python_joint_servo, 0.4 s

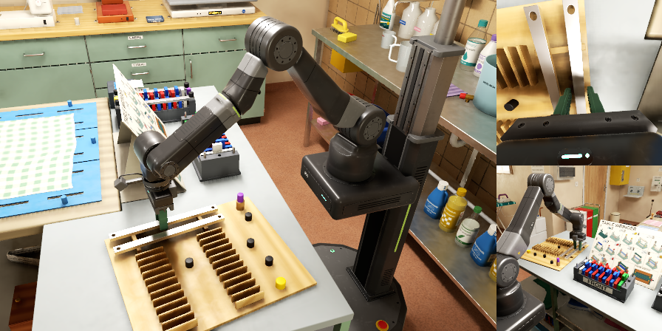R joints -14 56 65 0 59 7, 672 82 876, 0 0 -100, 12 -99 0, 30. Torso joints 467. Base. Camera 730 931 1630, -27 -78 -57, -95 31 3
arm.servo_j([-0.238, 0.979, 1.134, 0.000, 1.024, 0.114])
arm.gripper.move(0.030)
torso.move(0.467)
base.move(0.000, 0.000, 0.000)

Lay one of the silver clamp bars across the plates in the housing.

arm.servo_j([-0.237, 0.979, 1.134, 0.000, 1.026, 0.113])
arm.gripper.move(0.000)
